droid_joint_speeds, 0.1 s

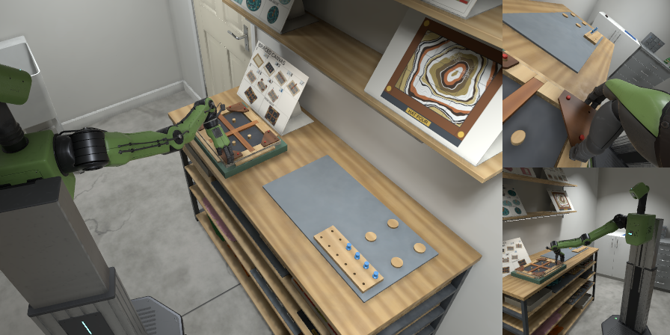R joints 42 39 35 -107 128, 415 -586 73, 3 -1 -100, -95 -32 -3, 80, tips 15 0 124, 23 95 125, 6 95 125, -11 43 55. Torso joints 818. Base. Camera -939 -471 1294, 71 -12 -70, -22 -97 -6

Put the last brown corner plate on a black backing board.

[0.00, 0.00, 0.00, 0.00, 0.00, 0.12, -0.001, -0.017, -0.002, -0.002, 0.013, -0.002, 0.003, 0.012, 0.000, 0.000, 0.000, 0.000, 0.000, 0.000, 0.000, 0.00]
